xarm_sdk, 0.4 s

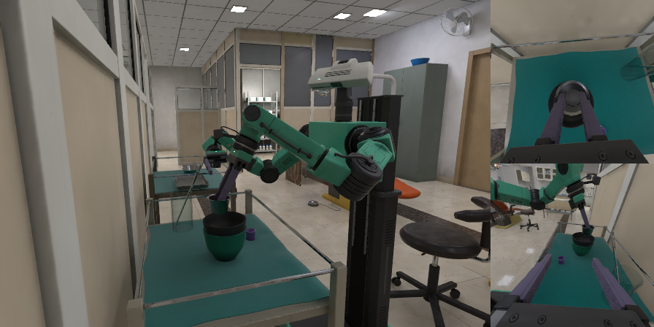R 495 -87 966, -1 95 -30, 100 1 0, 80. L 561 181 948, 47 0 -88, 1 -100 0, 26. Camera 703 896 1164, -28 -94 -17, -96 29 -1
right.set_servo_cartesian([495.5, -87.0, 966.5, 179.9, -72.5, 90.6])
right.set_gripper_position(850)
left.set_servo_cartesian([560.9, 181.1, 947.9, 179.8, -27.8, 0.8])
left.set_gripper_position(276)

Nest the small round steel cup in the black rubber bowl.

right.set_servo_cartesian([496.0, -87.5, 966.1, 179.8, -72.5, 90.6])
left.set_servo_cartesian([549.9, 186.0, 945.1, 180.1, -27.0, 0.0])
left.set_gripper_position(391)
